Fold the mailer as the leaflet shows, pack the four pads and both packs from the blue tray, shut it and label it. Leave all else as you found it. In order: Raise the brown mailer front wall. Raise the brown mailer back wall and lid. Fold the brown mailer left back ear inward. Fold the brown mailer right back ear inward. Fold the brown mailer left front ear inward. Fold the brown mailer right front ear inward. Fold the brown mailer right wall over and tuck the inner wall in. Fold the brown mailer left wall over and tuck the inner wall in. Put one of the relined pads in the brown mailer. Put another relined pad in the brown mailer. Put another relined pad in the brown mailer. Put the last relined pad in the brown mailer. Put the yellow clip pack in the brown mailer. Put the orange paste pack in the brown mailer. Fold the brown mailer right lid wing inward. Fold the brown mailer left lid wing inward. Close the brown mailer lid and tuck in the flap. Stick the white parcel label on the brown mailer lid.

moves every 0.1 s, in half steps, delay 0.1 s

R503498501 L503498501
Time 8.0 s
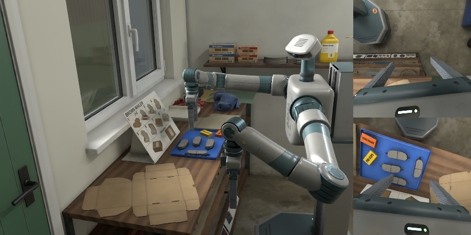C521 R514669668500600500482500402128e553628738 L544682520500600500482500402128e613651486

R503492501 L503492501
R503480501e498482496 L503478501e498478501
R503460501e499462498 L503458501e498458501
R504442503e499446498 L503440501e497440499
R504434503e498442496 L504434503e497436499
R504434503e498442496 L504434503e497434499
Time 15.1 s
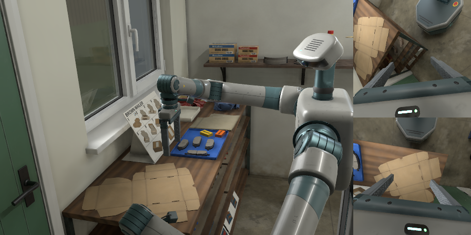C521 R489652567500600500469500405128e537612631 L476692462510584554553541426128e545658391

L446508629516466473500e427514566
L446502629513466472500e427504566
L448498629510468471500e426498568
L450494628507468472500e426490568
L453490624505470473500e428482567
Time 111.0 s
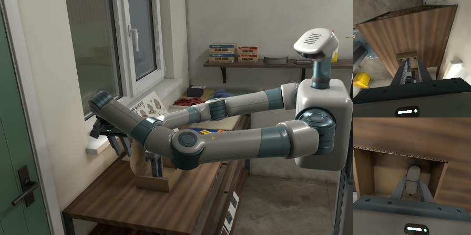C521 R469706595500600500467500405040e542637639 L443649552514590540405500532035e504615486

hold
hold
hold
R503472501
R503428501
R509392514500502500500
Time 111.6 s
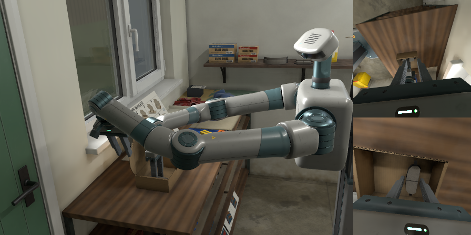C521 R469705595500600500467500405054e542637639 L443649552514590540405500532035e504615486

R518384538500506500500
R531408570500510500500e513458574
R543446601498516501500e525482605
R552476624499518498500e539500619
R557492635499520498500e547512622
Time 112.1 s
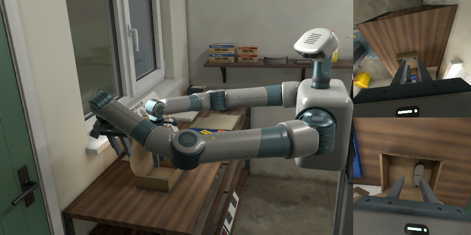C521 R472686603499600501463500407054e544628650 L443649552514590540405500533035e504615486

R559498638499522498500e555514620
R561500637499524498500e559510616
R561502633499530498500e562510608
R559502625499538498500e563514596
R557504615499544498500e563514585
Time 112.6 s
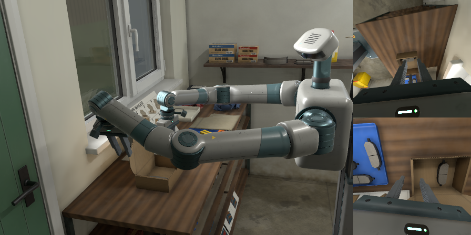C521 R483686631499600500448500414054e555630676 L443649552514590540405500532035e504615486

R555504607500550500500
R554504600500550500500
R555506598502552499500
R554504596499550498500
R554506596499550498500
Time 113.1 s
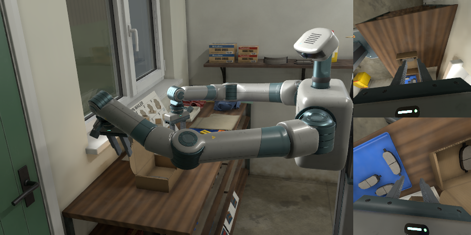C521 R494687653499600500423499436054e569633693 L443649553514590540405500533035e504615486

R553506599499550498500
R553506599500552500500
R553504599502552499500
R552504597500552500500e564500547
R552504597500550500500e563498543
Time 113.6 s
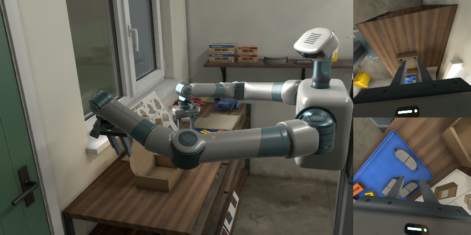C521 R505688673500600500405500468054e583635706 L443649553514590540405500533035e504615486

R552504597500550500500e564494543
R554506596500550500500
R552504597500552500500
R545504581500542500500
R528502551
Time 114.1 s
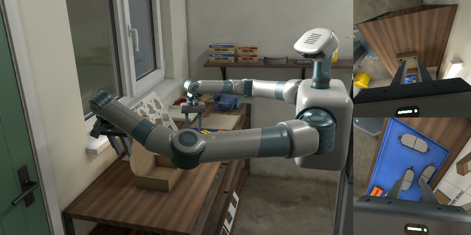C521 R515690692500600500400500503054e597634715 L443649553514591540405500532035e504615486

R515500522502512499500
hold
hold
hold
R502516495500500500500
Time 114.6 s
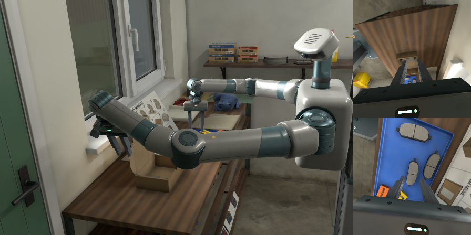C521 R519690699500600500401500515054e602634717 L443649553514591540405500532035e504615486

R501536493500502500500
R501554493
R502558495500502500500
R503552496
R503540496
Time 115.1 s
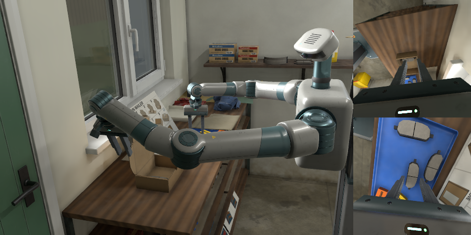C521 R519697698500600500401500516054e602638716 L443649553514591540405500532035e504615486

R501532497
R501526497
R502520499
hold
hold
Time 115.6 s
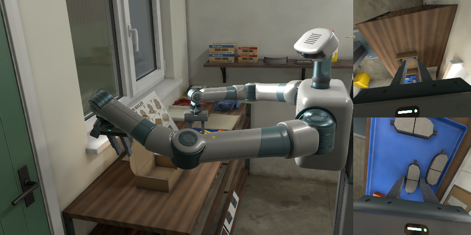C521 R519705698500600500401500516054e602641716 L443649553514591540405500532035e504615486

hold
hold
R501496497500500500460
R501498497500500500460
R501498497500500500460
R502498499500500500490
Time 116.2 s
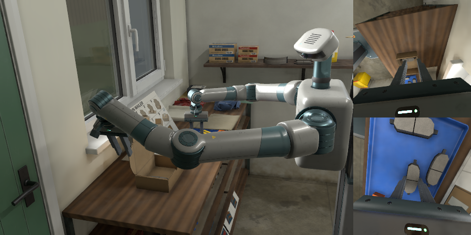C521 R519705698500600500401500516040e602641716 L443649553514591540405500532035e504615486

R502498499500500500490
R502498499500500500490
R500476496500496500500
R496440486500488500500
R488412475500476500500
R484408461500464500500e464460490
R480424452500454500500e457466485
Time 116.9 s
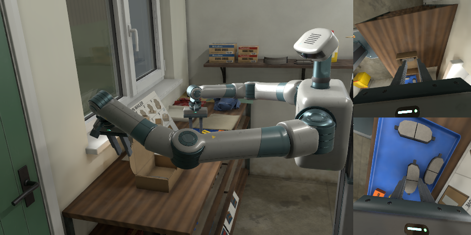C521 R518697696500600500400500509040e601639716 L443649553514591540405500533035e504615486

R474440446500450500500e453470480
R470456437500448500500
R466468428500450500500
R461478419500450500500
R458486411500450500500
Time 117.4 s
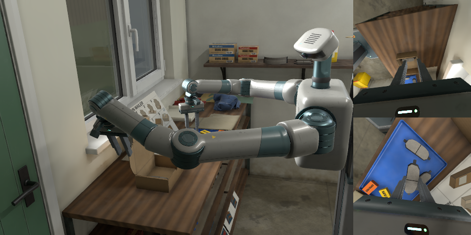C521 R512687684500600500403500474040e592633712 L443649553514591540405500532035e504615486

R456492408500448500500
R456494406500448500500
R456494406499450503500
R456494406499450503500
R456494408499450503500e432492441
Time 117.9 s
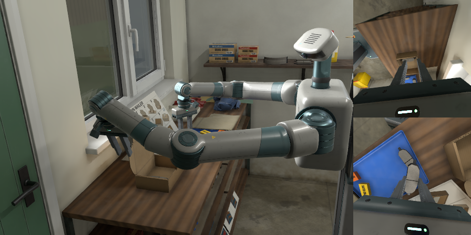C521 R502686665500600500419500441040e579633703 L443649553514591540405500533035e504615486

R456494408500448500500
R456494408500450500500
R456494406500450500500
R452494403501450502500
R449494398501450502500
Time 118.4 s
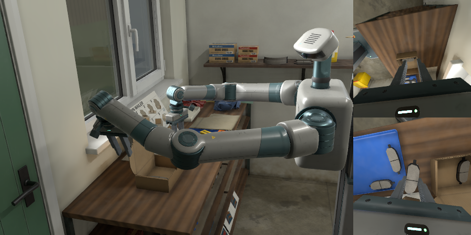C521 R493686647500600500445500417040e566632691 L443649553514591540405500532035e504615486

R446498391501458502500
R442500382500470500500e428488390
R436504375498482501500e430490380
R435504372e432486371
R445504393
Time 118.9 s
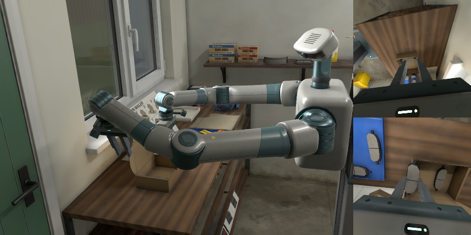C521 R480686623501600500467500406040e553630672 L443649553514591540405500532035e504615486

R466500432
hold
hold
hold
hold
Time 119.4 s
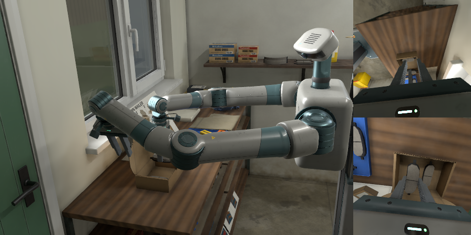C521 R474687612500600500467500406040e546629658 L443649553514591540405500533035e504615486

R507518501
R510538502
R511558504
R506562504
R504562503
